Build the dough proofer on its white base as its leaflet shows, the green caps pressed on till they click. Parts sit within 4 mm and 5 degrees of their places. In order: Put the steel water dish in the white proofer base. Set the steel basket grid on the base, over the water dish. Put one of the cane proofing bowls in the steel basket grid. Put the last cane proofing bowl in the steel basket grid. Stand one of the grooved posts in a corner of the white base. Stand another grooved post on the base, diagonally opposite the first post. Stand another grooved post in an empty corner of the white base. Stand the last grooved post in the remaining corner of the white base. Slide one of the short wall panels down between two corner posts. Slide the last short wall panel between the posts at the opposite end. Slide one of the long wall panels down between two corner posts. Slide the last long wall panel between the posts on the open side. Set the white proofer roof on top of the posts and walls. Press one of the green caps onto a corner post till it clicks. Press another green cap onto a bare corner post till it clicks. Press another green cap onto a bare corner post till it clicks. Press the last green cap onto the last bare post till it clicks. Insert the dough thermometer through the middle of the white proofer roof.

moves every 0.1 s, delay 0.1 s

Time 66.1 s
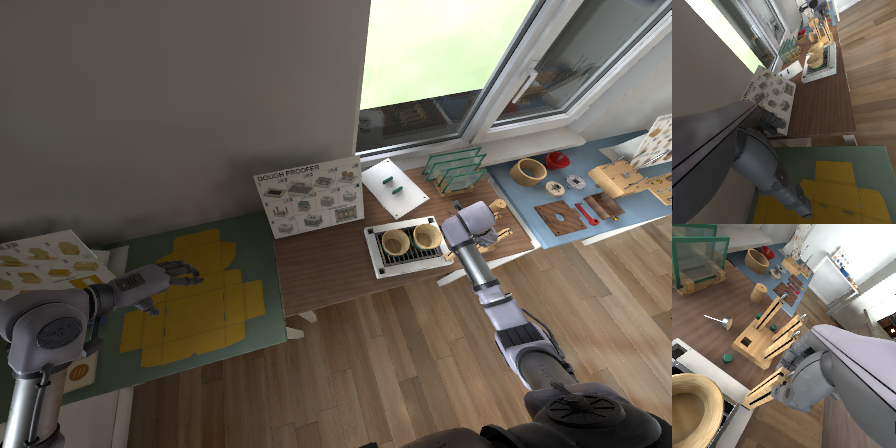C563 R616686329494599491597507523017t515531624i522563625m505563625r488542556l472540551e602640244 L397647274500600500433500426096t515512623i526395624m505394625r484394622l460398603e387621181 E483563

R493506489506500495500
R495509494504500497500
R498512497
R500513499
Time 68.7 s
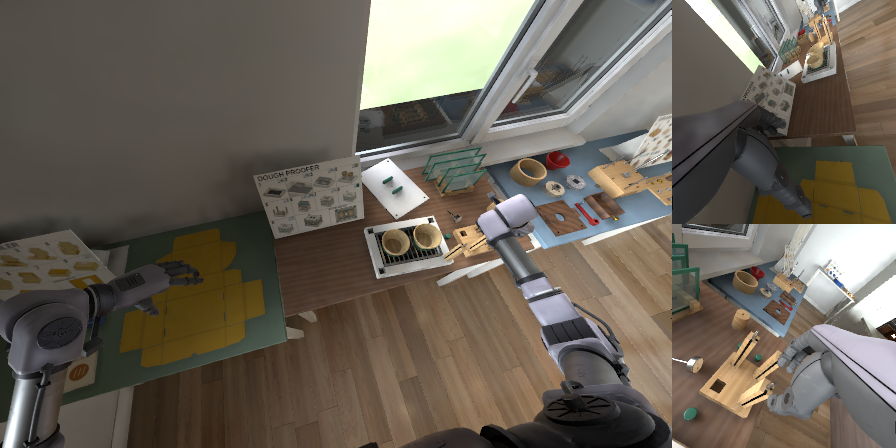C563 R643681336499600500597501525042t515519624i523575626m505575625r489540566l473538560e618628247 L397647274500600500433500426096t515512623i526395624m505394625r484394622l460398603e387621181 E483563

R498510500
R500502500
hold
R500502499t500502500i500497500m500498500
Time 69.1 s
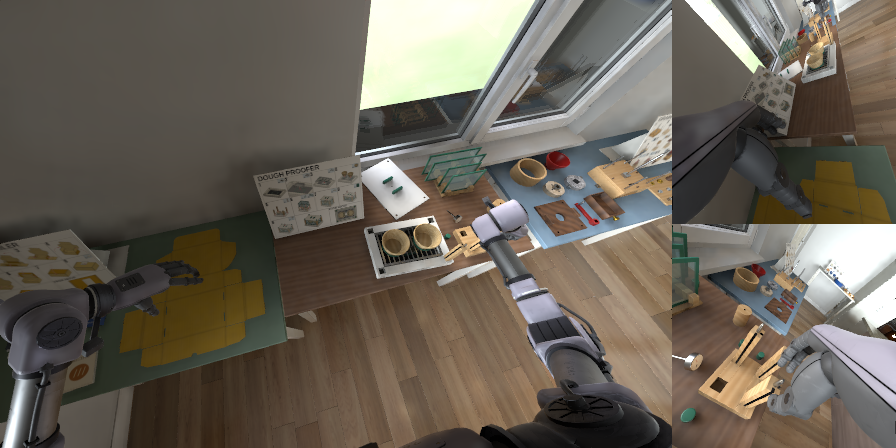C564 R644686337500600500597500525042t515519624i523575626m505575625r489540566l473538560e615631248 L397647274500600500432500426096t515512623i526395624m505394625r484394622l460398603e387621181 E483563

R500508500t500505500i499494500m500495500
R500515500i499494500m500495500
R499517500t500504500i499494500m500495500
R500516500t500504500i499493500m500495500
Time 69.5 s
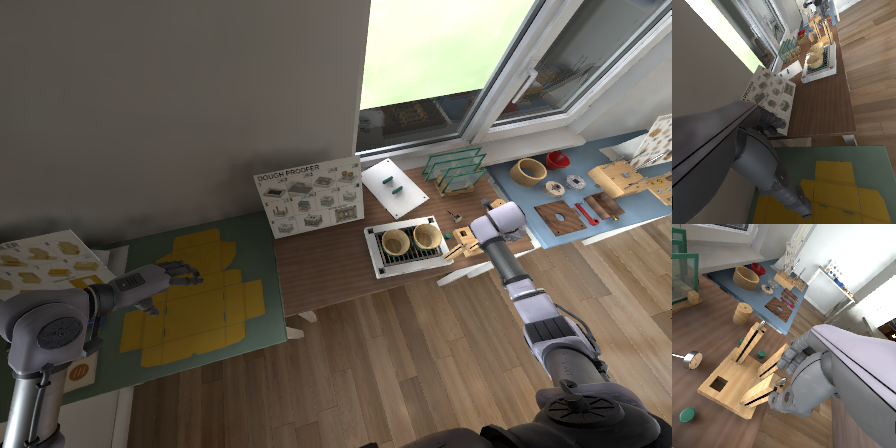C564 R644689336500600500597500525033t515523624i523570626m505571625r489540566l473538560e613632248 L397647274500600500433500426096t515512623i526395624m505394625r484394622l460398603e387621181 E483563

R500512500t500504500i499493500m500495500
R500507500t500504500i499493500m500495500
R500503500t500504500i499493499m500495500
Rt500499500i500498499m500495500
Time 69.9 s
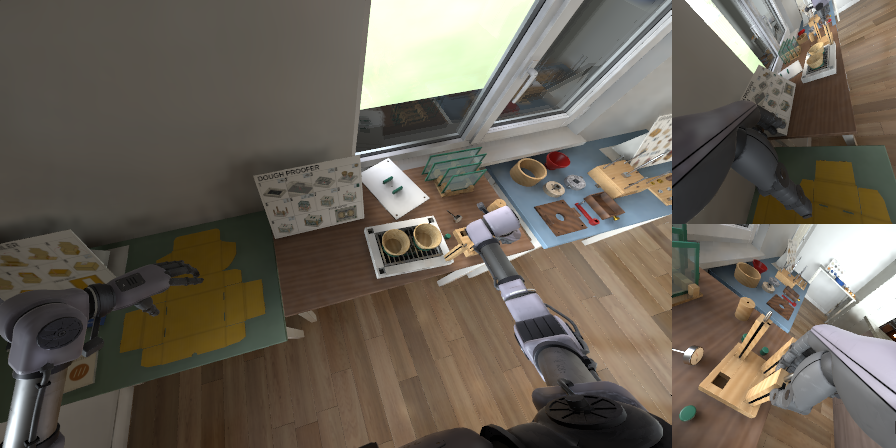C564 R644694336500600500597500525023t515526624i522563626m505565625r489540566l473538560e610634249 L397647274500600500433500426096t515512623i526395624m505394625r484394622l460398603e387621181 E483563

Rm500494500
Rt501511497i499494498m500497498
Rt503530490i499485495m500490495r500501498l500500498
Rt505544480i498478491m500483490r500500497
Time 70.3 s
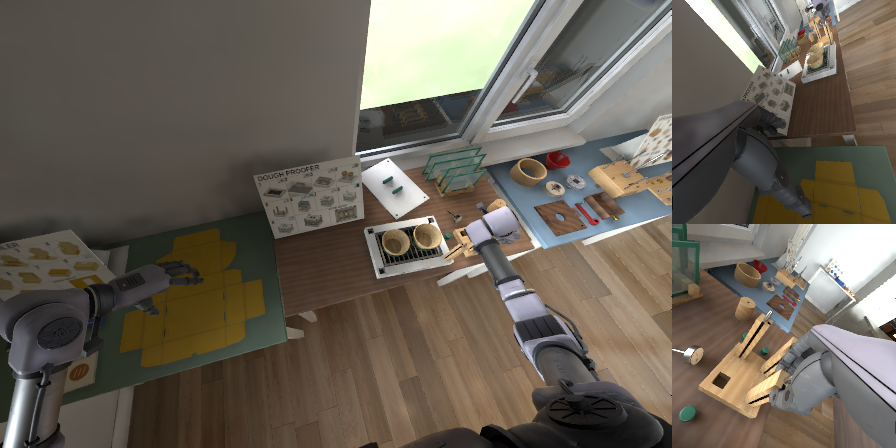C564 R644694336500600500597500525021t515525624i522561625m505560626r489540566l473538560e610634248 L397647274500600500433500426096t515512623i526395624m505394625r484394622l460398603e387621181 E483563

Rt506546477i498475489m500480489r500500497l500500497
R499500500i498474488r500500497
Rt508544477m500479488r500500497l500500498
Rr500500497l500500498
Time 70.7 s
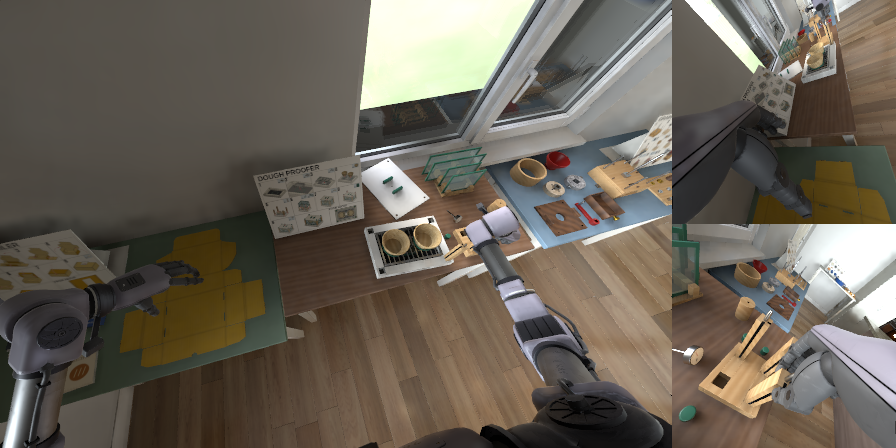C564 R644694336500600500597500525017t513529624i522560625m505561625r489540562l473538557e610634248 L397647274500600500433500426096t515512623i526395624m505394625r484394622l460398603e387621181 E483563

Rr500501497l500500498
hold
Rr500501498l500501498
hold
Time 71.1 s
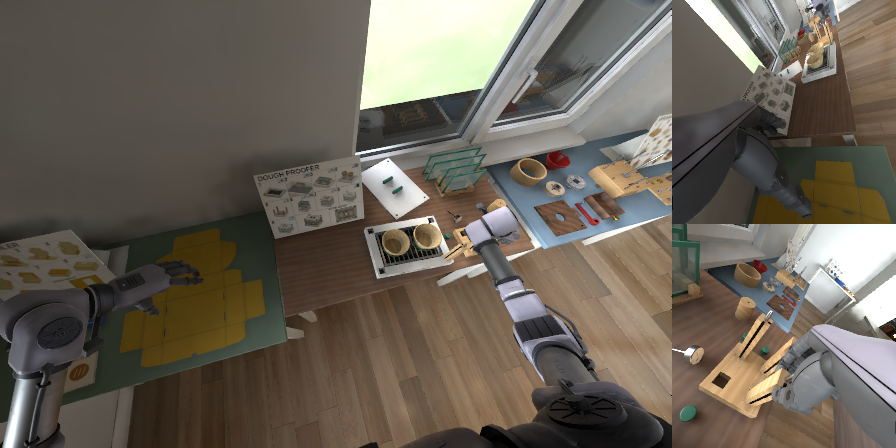C564 R643694336500600500597500525017t513529624i522560625m505561625r488541558l473538554e610634248 L397647274500600500433500426096t515512623i526395624m505394625r484394622l460398603e387621181 E483563

R500493500t509544477r500501498l500501498
R500480500
R500464501500499500500
R499453501r500501499l500501499
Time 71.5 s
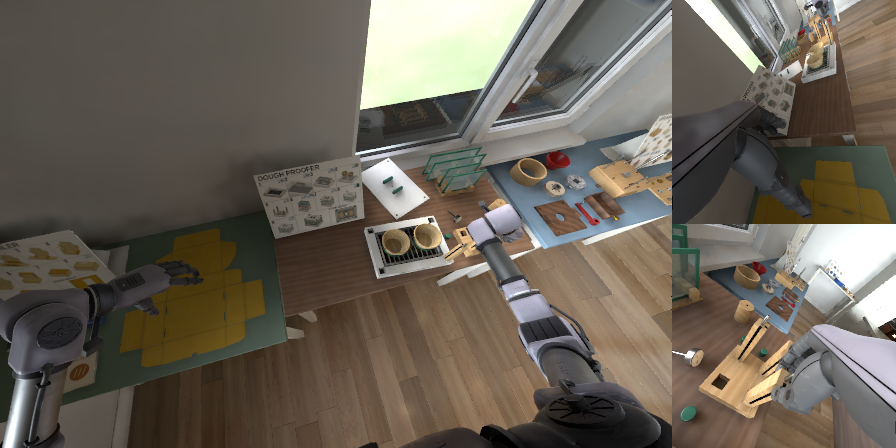C564 R643689336500600500597500525017t514529624i522560625m505561625r488542556l473539552e612633248 L397647274500600500432500426096t515512623i526395624m505394625r484394622l460398603e387621181 E483563

R489449502500495501500
R474449505500489501500
R457460508499483500500
R443477510499478500500
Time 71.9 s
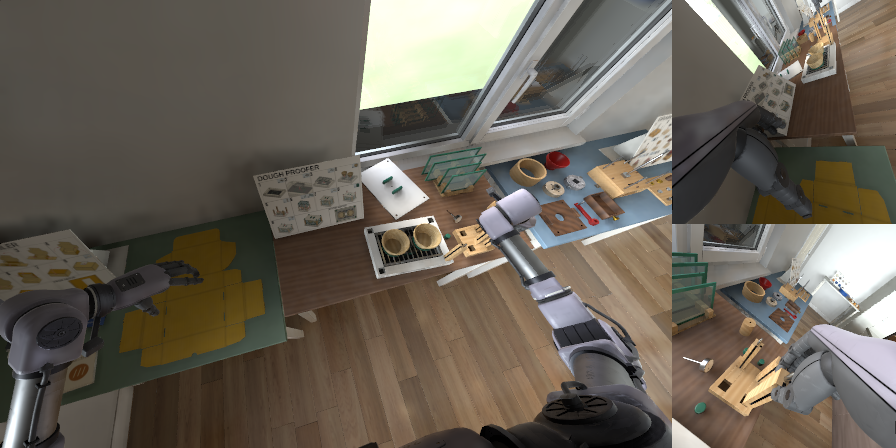C564 R636669338500600501594499535017t514529624i522560625m505561625r488543555l472540551e622624246 L397647274500600500433500426096t515512623i526395624m505394625r484394622l460398603e387621181 E483563

R433489511499473501500
R430494512500472501500
R431496513500472501500
R431498513500472500500
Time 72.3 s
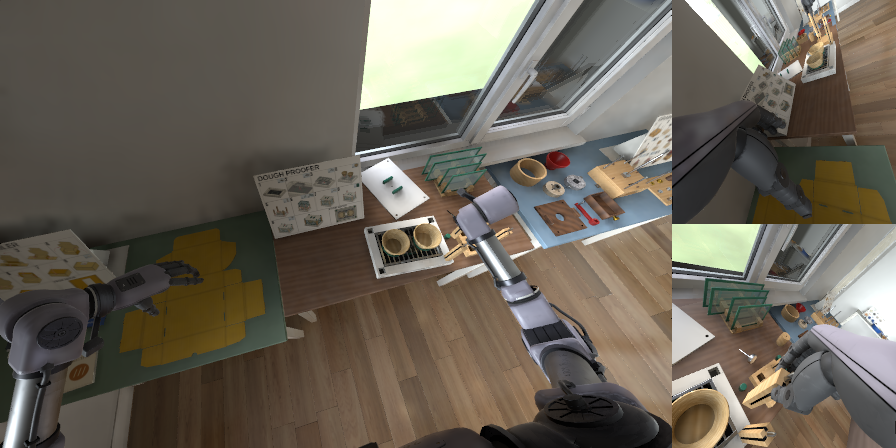C564 R610664342500600500575500567017t514529624i522560625m505561625r488543555l472540551e612633247 L397647274500600500432500426096t515512623i526395624m505394625r484394622l460398603e387621181 E483563

R431500512500472500500
R432501512500473500500
R431502512500472501500
R432504512500473501500
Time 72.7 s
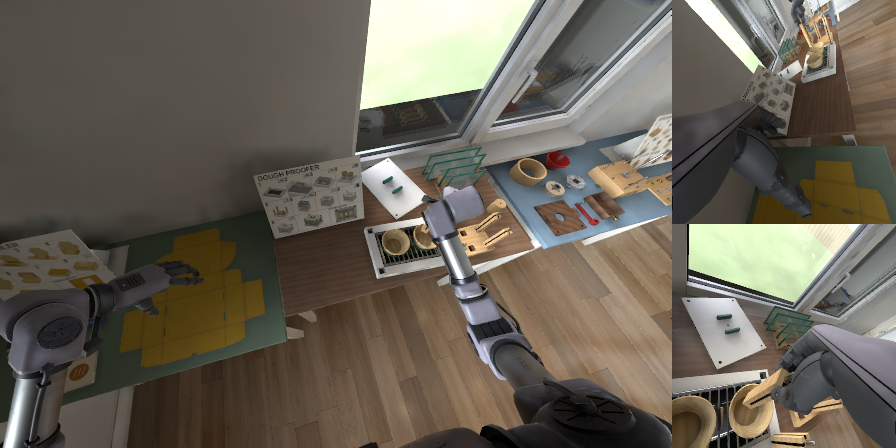C564 R581664347501600500543500590017t514529624i522560625m505561625r488543555l472540551e589645250 L397647274500600500432500426096t515512623i526395624m505394625r484394622l460398603e387621181 E483563

R432507512500472501500
R432508512500473500500
R434511511500473500500
R438516511500475501500
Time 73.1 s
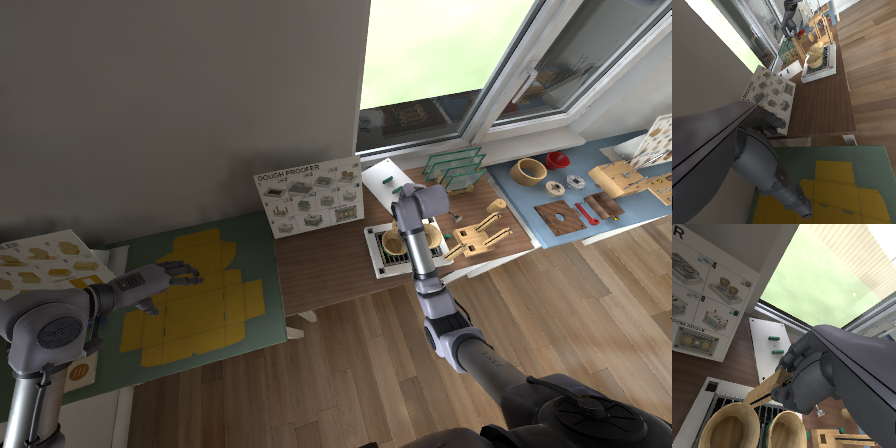C564 R553667352501600500505500600017t514529624i522560625m505561625r488543555l472540551e566649253 L397647274500600500432500426096t515512623i526395624m505394625r484394622l460398603e387621181 E483563

R452526508501480501500
R473536505501489500500
R491535501500496500500
R499525500
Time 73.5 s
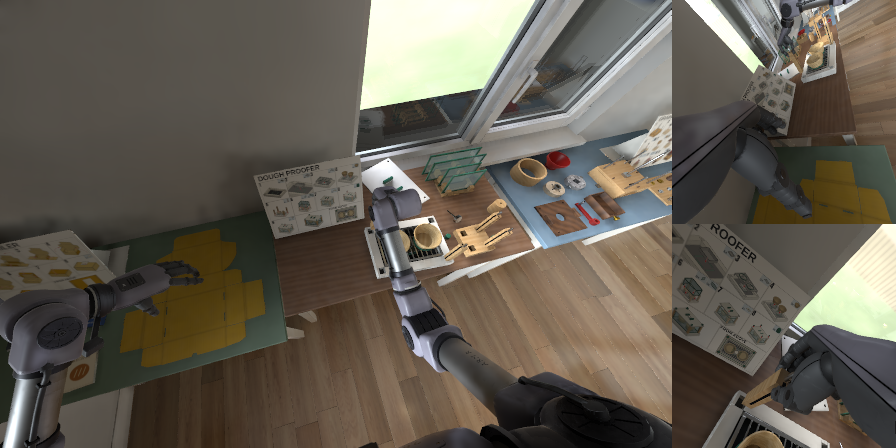C564 R536679355501600500481500598017t514529624i522560625m505561625r488543555l472540551e552648254 L397647274500600500432500426096t515512623i526395624m505394625r484394622l460398603e387621181 E483563

R501513500
hold
hold
hold
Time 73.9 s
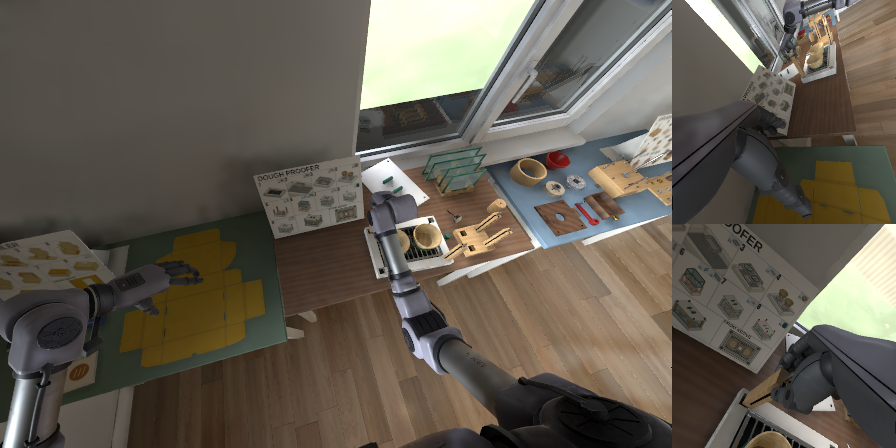C564 R536683355500600500481500598017t514529624i522560625m505561625r488543555l472540551e552648253 L397647274500600500433500426096t515512623i526395624m505394625r484394622l460398603e387621181 E483563

hold
R509501495504499509500
R516502491507499516500
R515505491505499512500
R506506497
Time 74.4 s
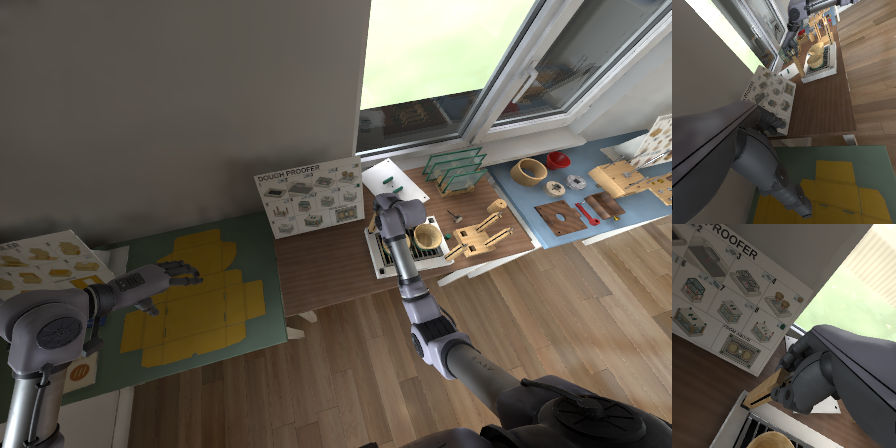C564 R538684353490599505481493598017t514529624i522560625m505561625r488543555l472540551e560650248 L397647274500600500432500426096t515512623i526395624m505394625r484394622l460398603e387621181 E483563

R500505501501500502500
R501504500500500501500
R503503498
R503501498
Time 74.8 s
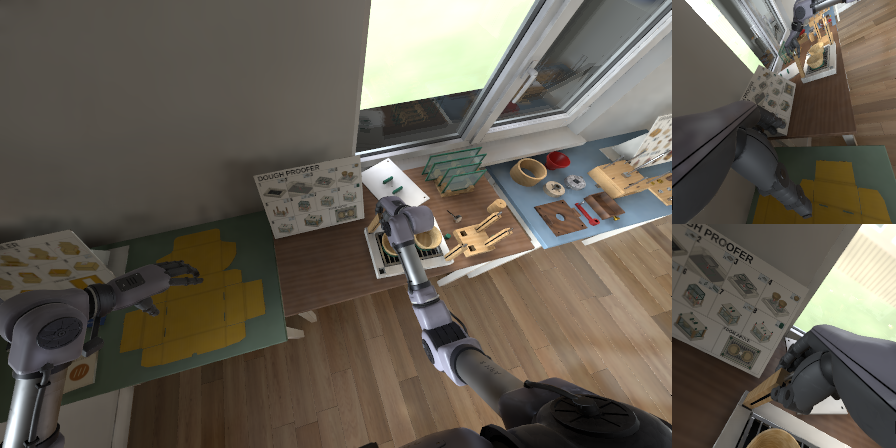C564 R540686352485599507481490598017t514529624i522560625m505560625r488543555l472540551e564651246 L397647274500600500433500426096t515512623i526395624m505394625r484394622l460398603e387621181 E483563

R500501500499500498500
R495502503497500495500
R489503507495500493500
R488503508495500492500t509545476m500480489
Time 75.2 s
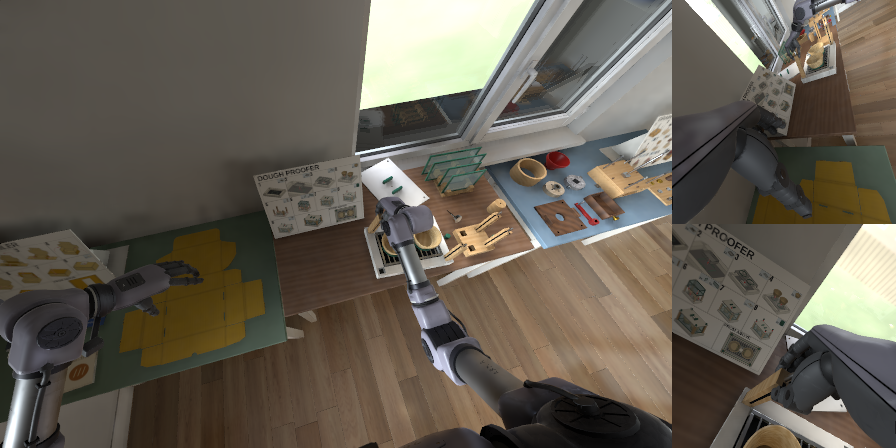C564 R540687352487599504480493598017t514529624i522560625m505560625r488543555l472540551e562651247 L397647274500600500433500426096t515512623i526395624m505394625r484394622l460398603e387621181 E483563

R489505507496500493500
R493508504497500496500
R497512502
R500513501
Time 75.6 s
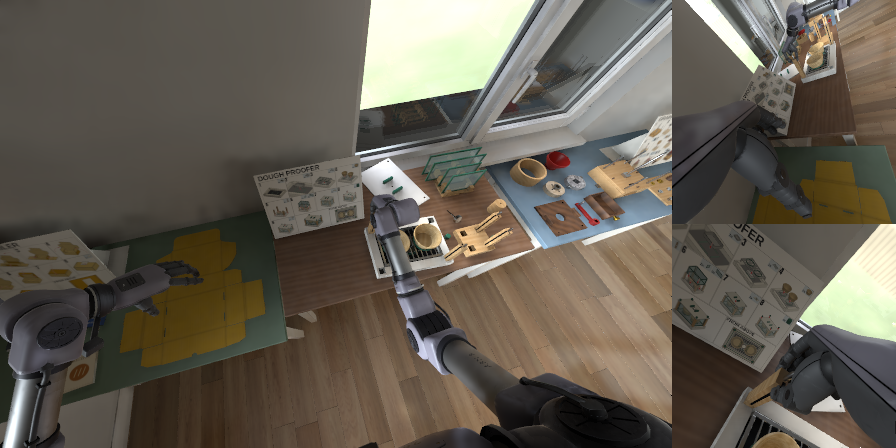C564 R536689355496600499480501598017t515529624i522561625m505560625r488543555l472540551e555649252 L397647274500600500433500426096t515512623i526395624m505394625r484394622l460398603e387621181 E483563

R500509500
hold
R500501500
hold
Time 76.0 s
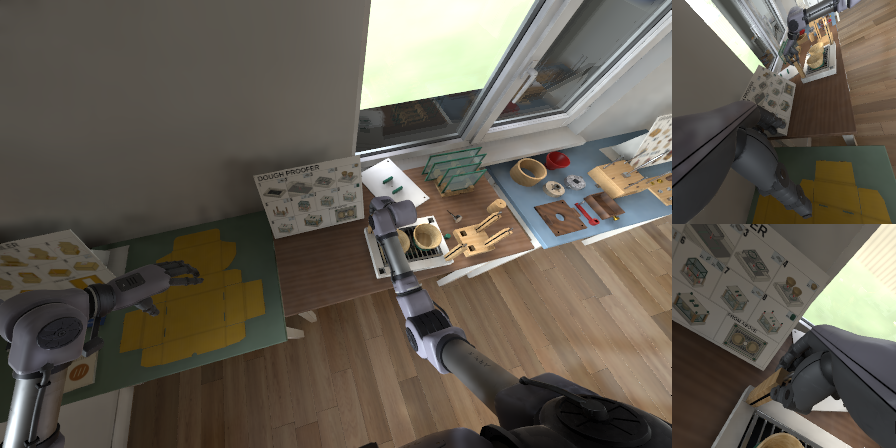C564 R536693355496600498480501598017t515529624i522561626m505560625r488543555l472540551e554649253 L397647274500600500433500426096t515512623i526395624m505394625r484394622l460398603e387621181 E483563

Rt505535486i498480492m500485493
Rt502513497i499493498m500495498
R500500499t500499500i500501500m500501500
hold
R500500500i500501500m500501500
Rt500500499
R500496500t500498500i500503500m500503500
